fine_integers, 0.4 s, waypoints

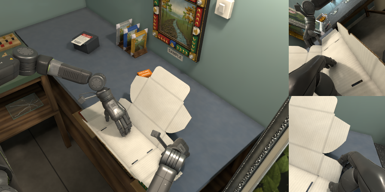R 584 -177 33, -1 48 -88, 100 3 1, 43, tips 15 18 125, 21 76 125, 4 76 125, -12 76 122, -27 78 109. L 492 76 15, 1 -3 -100, -8 100 -4, 96, tips 16 12 123, 21 -106 124, 4 -107 126, -13 -107 122, -28 -104 102. Base. Camera 131 -576 928, 45 55 -70, 78 -63 0
58448,-17663,3296,-19109,-19726,-4966,4262,1506,1820,12468,2090,7559,12527,404,7607,12523,-1239,7630,12174,-2745,7849,10895,49211,7553,1497,-1285,31277,-549,9600,1566,1231,12255,2091,-10574,12409,439,-10659,12556,-1254,-10688,12155,-2814,-10437,10222,0,0,0

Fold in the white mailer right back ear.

53874,-15819,5441,-20827,-21534,-2324,4248,1503,1812,12469,2088,7563,12528,402,7602,12527,-1241,7615,12171,-2740,7836,10895,49015,7675,521,-1204,31345,-388,8839,1322,730,12351,2149,-10550,12465,386,-10591,12661,-1254,-10691,12154,-2814,-10437,10222,-3,10,-2
